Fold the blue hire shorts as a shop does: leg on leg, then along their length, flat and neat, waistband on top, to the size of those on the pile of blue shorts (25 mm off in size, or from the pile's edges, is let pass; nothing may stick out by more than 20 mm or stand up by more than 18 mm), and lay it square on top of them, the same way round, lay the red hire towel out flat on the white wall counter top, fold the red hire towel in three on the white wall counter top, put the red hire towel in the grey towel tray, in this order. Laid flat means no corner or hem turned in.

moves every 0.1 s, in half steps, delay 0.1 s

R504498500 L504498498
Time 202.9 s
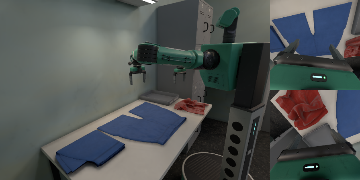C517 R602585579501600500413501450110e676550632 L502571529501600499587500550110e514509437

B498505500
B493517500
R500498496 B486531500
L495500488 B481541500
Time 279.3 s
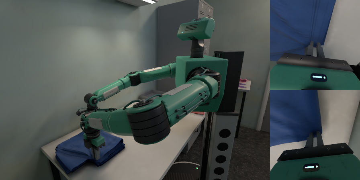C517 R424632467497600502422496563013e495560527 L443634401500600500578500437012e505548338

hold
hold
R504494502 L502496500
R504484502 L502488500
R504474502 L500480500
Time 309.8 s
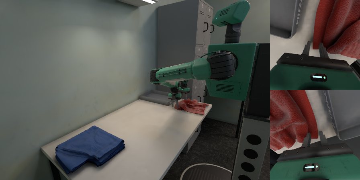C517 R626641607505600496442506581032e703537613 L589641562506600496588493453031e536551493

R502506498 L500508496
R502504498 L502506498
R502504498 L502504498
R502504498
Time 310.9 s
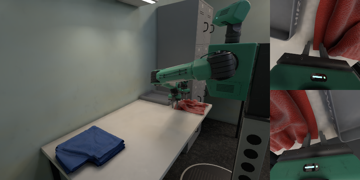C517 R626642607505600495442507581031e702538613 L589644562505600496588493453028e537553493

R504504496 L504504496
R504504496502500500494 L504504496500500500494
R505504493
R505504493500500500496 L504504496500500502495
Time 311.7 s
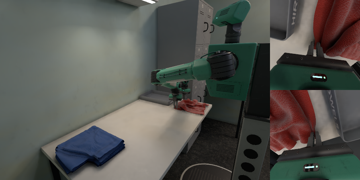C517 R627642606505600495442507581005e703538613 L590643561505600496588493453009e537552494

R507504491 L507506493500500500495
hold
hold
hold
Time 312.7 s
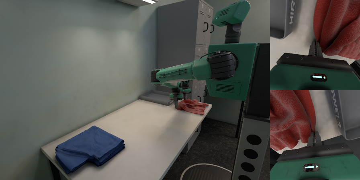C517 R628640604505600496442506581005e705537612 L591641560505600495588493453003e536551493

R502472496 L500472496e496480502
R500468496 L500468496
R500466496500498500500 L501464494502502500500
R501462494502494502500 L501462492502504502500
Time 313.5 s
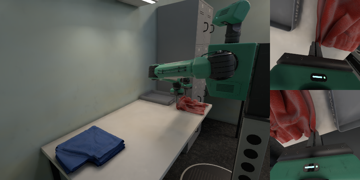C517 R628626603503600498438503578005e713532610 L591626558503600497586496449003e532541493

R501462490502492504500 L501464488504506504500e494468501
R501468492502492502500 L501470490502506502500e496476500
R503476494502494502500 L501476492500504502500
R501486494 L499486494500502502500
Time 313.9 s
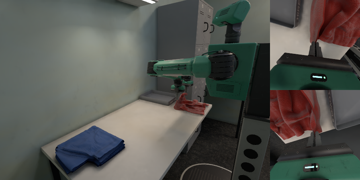C517 R629619602501600499434501575005e715531608 L592620557501600500584499446003e531536492

R500494496
hold
hold
hold
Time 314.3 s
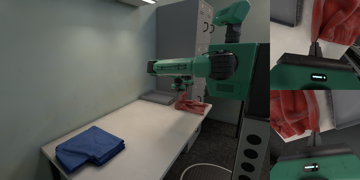C517 R629618601500600500433500574005e716531608 L592618556500600499584500445003e530535492

L502498498
hold
hold
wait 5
R498490496500498500500 L497490494502502500500
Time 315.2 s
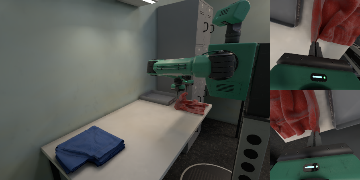C517 R629618601500600500433500574005e716531608 L592618557500600499584500445003e531535492

R493480493500496500500 L493482491502504500500
R489474489502494500500 L487474487500504500500
R489470487502492500500 L484470486500504500500
R487466487500492500500 L484468486500506500500
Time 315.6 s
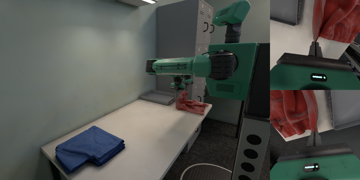C517 R627614600500600500430500572005e716530608 L590614555500600500582500443003e529533491

R486464485500494500500 L484466484500506500500
R482460484500494500500 L482460482500506500500
R482458484500492500500 L480458482500506500500
R480456482500492500500 L478456480e482470484
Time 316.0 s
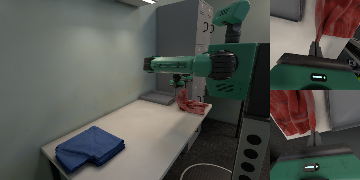C517 R624606597500600500427500568005e714530609 L586607552500600500580500440003e524529487

R478456482500494500500 L478456480500504500500
R478454482500496500500 L478454478500506502500
R480454482500496500500 L478456478
R480454480500496500500 L478454480500502500500
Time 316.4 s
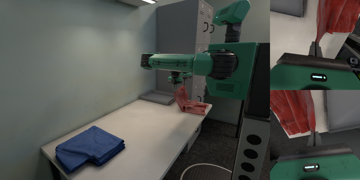C517 R619597594500600500424500565005e711528611 L581597548499600500578501437003e520522482

R478454480 L478454478
R476454480 L476454478
R476454480 L478454478
R478452480500500502500e471482511 L478454478500502502500e487468475
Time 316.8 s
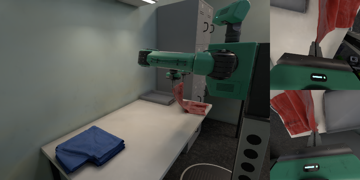C517 R615587591500600500423500564005e706527613 L576588544500600500578500437003e516517476

R476450478 L475452476e485466469
R475446476502500502500 L475448476500500502500
R473446475502500502500 L471446477502500502500
R471446475502500502500 L471446475502500504500
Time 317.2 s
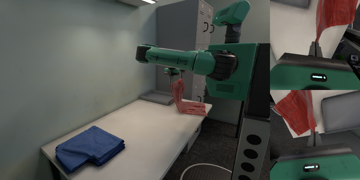C517 R609576586499600501423498564005e699523615 L571577540499600501577502437003e513510469

R469446473502500504500 L471446475
R469444473 L471446475502500504500
R471446475502500504500e458474506 L471446475
R471446475502500504500e458470504 L471446475502500504500
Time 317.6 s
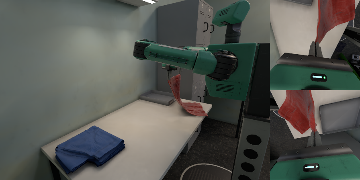C517 R603565581497600503423496564005e691520617 L564566535496600503577505437003e510504461

R469448475502500504500 L471448475502500504500
R467448475502500504500 L469448475502502504500e492470461
R467450475502500504500 L467450475502500504500
R469452475502500504500 L469452475505500506500
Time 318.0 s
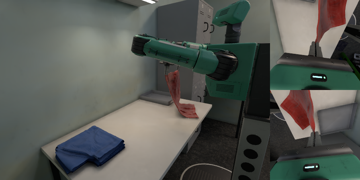C517 R596554577494600505423492564004e682513617 L558555530494600505577507436003e508498453

R469456475502500504500 L469456477
R468456477504500504500 L469458477502500504500
R468458477504500504500 L468458477502500504500
R466458477502500504500 L466458477505500506500
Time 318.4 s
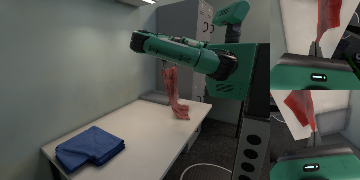C517 R589545572491599507424488563004e673508617 L551546526491599507577511437003e506494444

R466458477502500504500 L464458478505500506500
R464456478505500506500 L464458478505500506500
R462458478505500506500 L464458480
R462458478505500506500e456468486 L462460480503500506500e498486464
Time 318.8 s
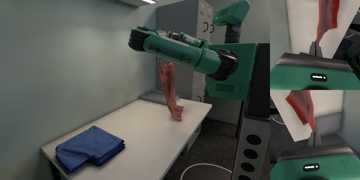C517 R581536568488599510424484563004e663503616 L543537521488599510576516437003e505491436

R462460480505498506500 L462460480505500506500e500484462
R462460480505498506500 L462460480505500506500
R460462480505500506500 L462462480505500506500
R460464482505500506500 L460464482505500506500
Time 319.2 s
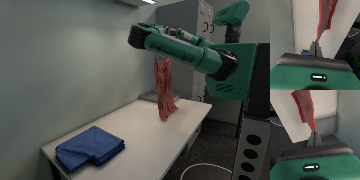C517 R573528564484598513424480562004e654496613 L534529517485598512576520438003e505488428

R460464486505500506500 L458464484505500506500
R460466486505500506500 L460466486505500508500
R462470486505500506500 L463468488505500508500
R463472488505500506500 L463470490505500506500
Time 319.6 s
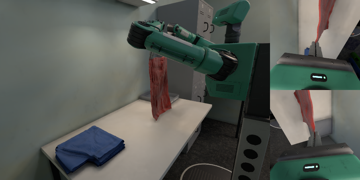C517 R564521561481597516425475561004e646491609 L525522514480597516575525438003e505487421

R463472492505500506500 L463474490505500506500
R463476494505500506500 L463478492505500506500
R465480494505500506500 L463480494505500506500
R464482498505500506500 L463480496505500506500
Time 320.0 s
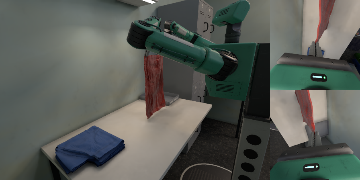C517 R555516559477595519426470561004e639488605 L517517513477596519574530439003e505488416

R462484500505500508500 L464482500505500508500e501498488
R460484502505500508500 L460484502507500507500
R458484504505500508500 L458484504507500507500
R454484507505500508500 L454484507505500508500
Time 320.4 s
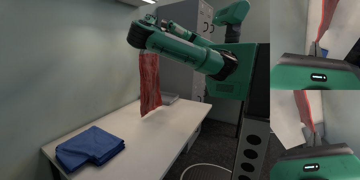C517 R546512559473594522428465560004e633486602 L508513513473594522572535440003e505488413

R453484509507500507500 L453484509505500508500
R453486511507500505500 L453486511507500507500
R455488511505500506500 L455486511507500507500
R459488510505500508500 L459486510505500506500
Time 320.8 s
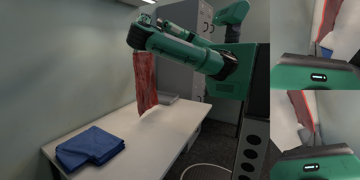C517 R535510561469592526429460558004e627484598 L497511515468591526570541442003e504489413

R461488510505500508500 L461488510505500506500e501498506
R465490510505500506500 L465490512505500506500
R471492509505500506500 L469490511505500506500
R475494509 L477494508503500506500
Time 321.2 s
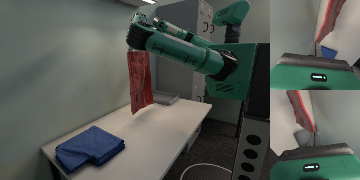C517 R526508563465589529431455557004e623484595 L488509517465589529569545443003e504489413

R483496508502500504500 L483494508502500504500
R492496505
R500498502 L500496500
R504498500
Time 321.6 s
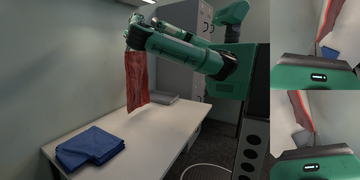C517 R522507565464588530432453556004e621484594 L484508518464588530568547443003e504489414

hold
hold
hold
R504498502 L504498502
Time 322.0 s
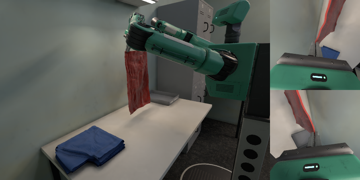C517 R523507565463588530432453556004e621484594 L484508518464588530568547444003e504489414

R506498501 L506498501
L506498501
hold
hold
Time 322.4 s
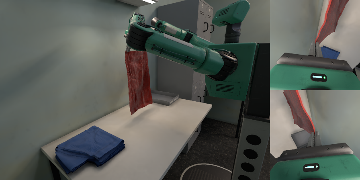C517 R523507565463588530432453556004e621484594 L485508518464588530568547444003e504489414

hold
hold
hold
hold
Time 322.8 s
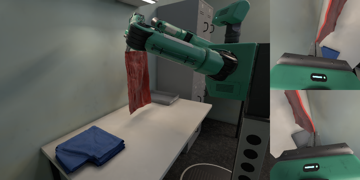C517 R523507565463588530432453556004e621484594 L485508518464588530568547444003e504489414

hold
hold
hold
hold
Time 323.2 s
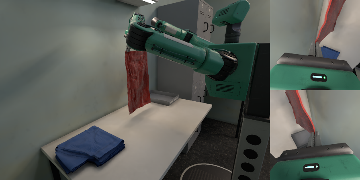C517 R523507565463588530432453556004e621484594 L485508518464588530568547444003e504489414

hold
hold
hold
hold
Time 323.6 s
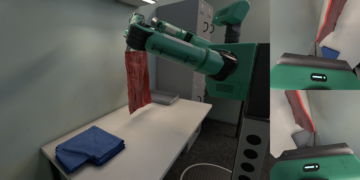C517 R523507565463588530432453556004e621484594 L485508518464588530568547444003e504489414

hold
hold
hold
hold
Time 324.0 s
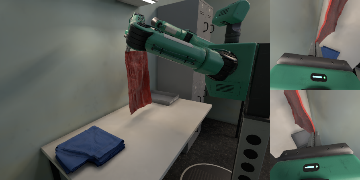C517 R523507565463588530432453556004e621484594 L485508518464588530568547444003e504489414

hold
hold
hold
hold
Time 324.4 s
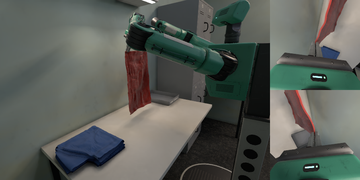C517 R523507565463588530432453556004e621484594 L485508518464588530568547444003e504489414

hold
hold
hold
R491500511 L491498511
R478500522e487500491 L478498520502500502500
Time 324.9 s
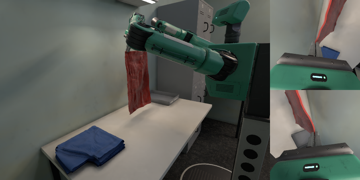C517 R523507565463588530432453556004e621484594 L484508519464588530568547444003e504489414

R471502529 L471500527
R467502530502500502500 L469502529
R467502530 L467502532
R467502532 L465502532502500502500
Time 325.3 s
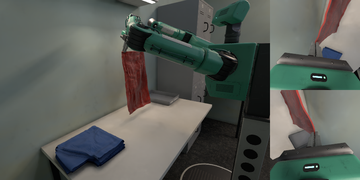C517 R515508571463588531432452556004e618484592 L477509524464588530568547444003e504490419

R465502534 L465502532e502500536
R465504534 L465502534502500504500
R465504532502500502500 L463502534
R465506532 L465504532
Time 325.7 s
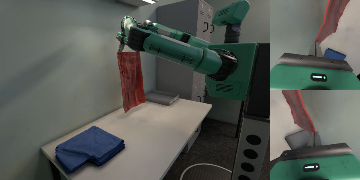C517 R507509578463588531432452556004e614486590 L469510532463587531567549444003e504490426

R465506532 L465504532
R467506532500500502500 L467504532
R469506529500500504500 L469506529
R473506527 L472506525
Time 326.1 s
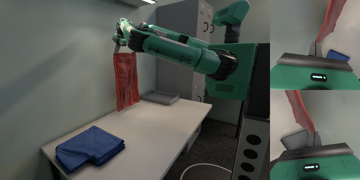C517 R499511585462587531433451556004e609488586 L460512538462587531567549444003e505492435

R476506523502500502500 L476504523502500504500
R478506520 L478504520
R482508516 L482506518e507502533
R487508513 L485508514
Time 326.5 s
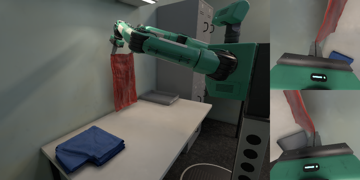C517 R492513590462587532433450555004e604490583 L454513543461587532567550445003e505493441

R493508509 L491508509
R497508506 L496508504
R502508502 L502508500
R508510495 L506508497
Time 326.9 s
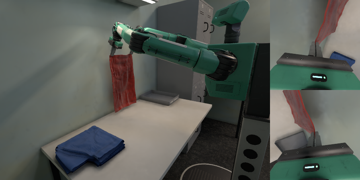C517 R490515592462587532433450555004e602492582 L452516545461587532567550445003e506494444

R511512493 L511510493
R515512490 L515512488500500500500
R519514486 L519516486500500498500
R520516484498500498500 L521516486
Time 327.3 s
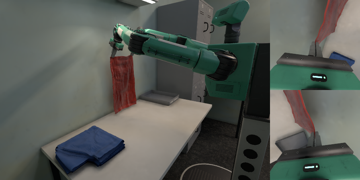C517 R492518590461587532433450555004e604493584 L454519544461587532567550445003e505495441

R522516484 L522516484498500498500
R522516482 L524516481
R524516481 L524516481
R524514479498500498500 L524516481500500498500
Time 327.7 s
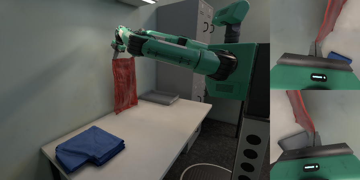C517 R496522587462587531433451555004e607494588 L458523540462587531567549444003e503497437

R524514481 L524516481
R524514483498500498500 L522514482498500498500e497502488
R524512481498500498500 L522510482
R524508483498500498500 L524508483498500498500
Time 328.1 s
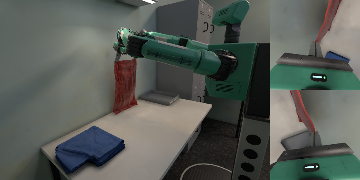C517 R501526583463588530432453556004e610495591 L462526537464588530568547444003e502498431

R524508481498500496500 L524510481
R524508481 L524508481498500498500
R524508479498500498500 L524506479498500496500
R524506481498500496500 L526506481498500496500
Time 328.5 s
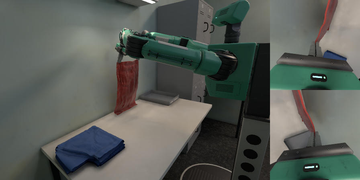C517 R505528579465589529431455557004e612495593 L467529533465589529569545443003e501499427

R526506481498500496500 L526506481498500496500
R526506479498500496500 L526506479498500496500
R526506479496500496500 L526506479498500496500
R526506477496500496500 L528506479498500496500e499500490
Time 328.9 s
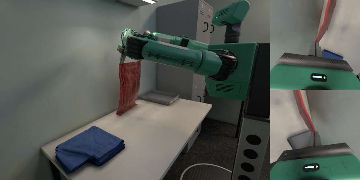C517 R510530575468591527430458557004e614496595 L472531529467591527570542443003e501500424

R528508479 L528508479496500496500e501496490
R528510479498500496500 L526508479
R526510479496500496500 L526510479498500496500
R526510479496500496500 L526512479498500496500
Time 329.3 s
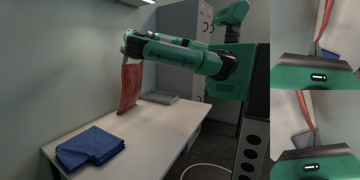C517 R516532571470592525429461558004e616496596 L477533524469592525571540442003e501499420

R528514479498500496500 L528516479496500496500
R530518477498500496500 L530520477496500496500
R532524477496500496500 L532522475496500496500
R532526475495500494500 L532524475495500494500
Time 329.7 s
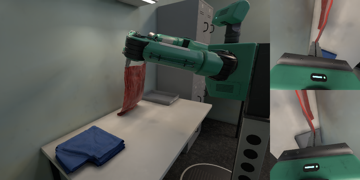C517 R521536566472593523428464559004e618497598 L483537520472593523572536441003e500501416

R530526475495500494500 L532526477
R528524477 L528526479498500496500
R524522481498500496500 L522522482498500496500
R519516488 L519516486498500496500
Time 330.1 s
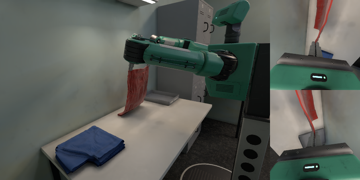C517 R528542561476595520427468560004e619500600 L489543515475595521573532440003e500504411

R511508493498500498500 L511508491498500498500
L506500497
hold
hold
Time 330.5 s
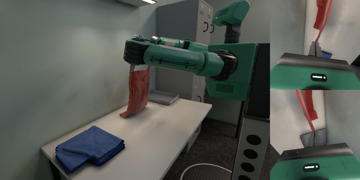C517 R529544560476595520427469561004e620501600 L490544514476595520573531440003e500505410

hold
hold
hold
hold
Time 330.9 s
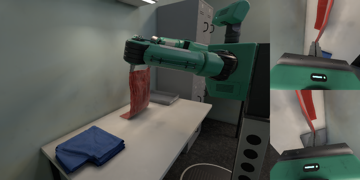C517 R529544560476595520426469560004e620501600 L490544514476595520573531440003e500505411

hold
hold
hold
hold
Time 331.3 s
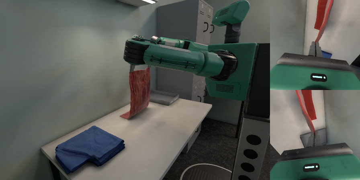C517 R529544560476595520426469560004e620501600 L490544514476595520573531440003e500505411

hold
hold
hold
hold
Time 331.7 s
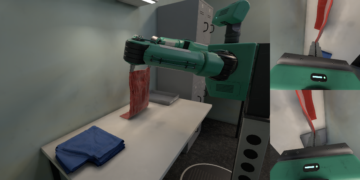C517 R529544560476595520426469560004e620501600 L490544514476595520573531440003e500505411

hold
hold
hold
hold
